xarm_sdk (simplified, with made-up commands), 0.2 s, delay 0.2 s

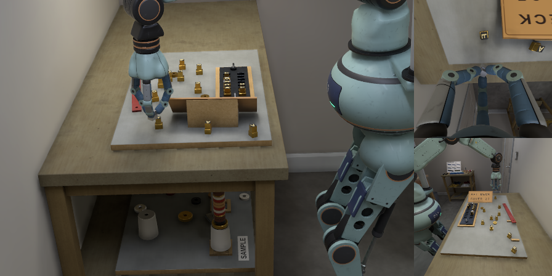R 572 278 100, 1 1 -100, -84 54 -1, 12, tips 0 -13 146, 13 7 147, -12 6 147. Base. Camera 390 1538 722, 4 -87 -49, -100 -2 -4
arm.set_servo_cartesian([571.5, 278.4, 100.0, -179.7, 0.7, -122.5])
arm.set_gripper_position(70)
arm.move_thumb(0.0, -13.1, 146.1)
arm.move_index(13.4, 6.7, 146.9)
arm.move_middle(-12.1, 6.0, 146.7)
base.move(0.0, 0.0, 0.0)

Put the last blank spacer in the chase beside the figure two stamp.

arm.set_servo_cartesian([530.6, 231.1, 136.2, -179.5, 0.8, -132.7])
arm.set_gripper_position(0)
arm.move_thumb(0.0, -10.0, 144.4)
arm.move_index(6.3, 3.4, 143.0)
arm.move_middle(-4.8, 2.7, 143.2)
base.move(0.1, 0.0, 0.0)
